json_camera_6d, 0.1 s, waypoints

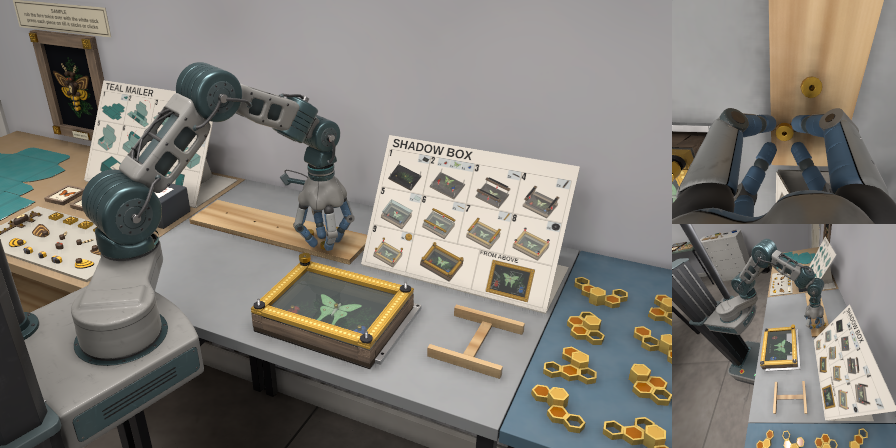R -26 32 1604, 4 88 48, 95 -18 25, 36, tips 0 -28 158, 27 0 157, 0 27 157, -28 0 157. Base. Camera 846, -4 -87 -48
{"arm": {"position": [-0.026, 0.032, 1.604], "rotation": [-0.303, -0.446, 0.842, 0.952, -0.181, 0.246], "gripper": 0.036, "thumb": [0.000, -0.028, 0.158], "index": [0.027, 0.000, 0.157], "middle": [0.000, 0.027, 0.157], "ring": [-0.028, 0.000, 0.157]}, "base": [0.000, 0.000, 0.000]}

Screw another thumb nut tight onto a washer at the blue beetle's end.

{"arm": {"position": [-0.025, 0.039, 1.608], "rotation": [-0.302, -0.451, 0.840, 0.952, -0.183, 0.244], "gripper": 0.037, "thumb": [0.000, -0.028, 0.157], "index": [0.028, 0.000, 0.157], "middle": [0.000, 0.028, 0.157], "ring": [-0.029, 0.000, 0.157]}, "base": [0.000, 0.000, 0.000]}
